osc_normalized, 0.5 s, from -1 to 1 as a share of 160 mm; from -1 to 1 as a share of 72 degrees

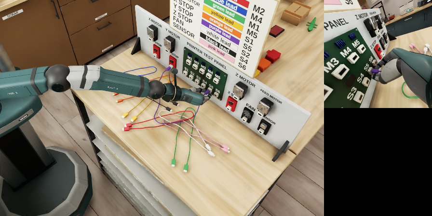R 577 736 76, -5 90 -42, 100 2 -8, 5, tips 14 34 124, 15 63 126, 7 45 63. Base. Camera 1053 45 1009, -46 42 -78, 68 73 -1

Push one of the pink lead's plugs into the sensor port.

[0.007, -0.004, -0.002, 0.000, 0.000, 0.000, 0.85, 0.006, -0.010, 0.006, 0.001, -0.007, 0.000, -0.006, -0.009, 0.053, 0.000, 0.000, -0.001]
